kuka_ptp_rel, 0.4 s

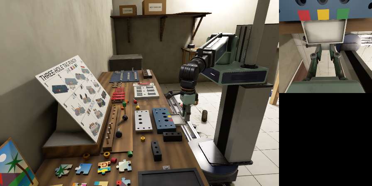R joints -48 80 21 42 1 -80 48, 393 386 21, 0 1 -100, 0 -100 -1, 23. Torso joints 687. Base. Camera 648 1079 443, -3 -93 -37, -100 5 -3

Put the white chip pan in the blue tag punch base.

PTP_REL {A1 0.78, A2 0.11, A3 3.3, A4 3.3, A5 0.00, A6 -0.12, A7 -0.78}
GRIP(17.3)
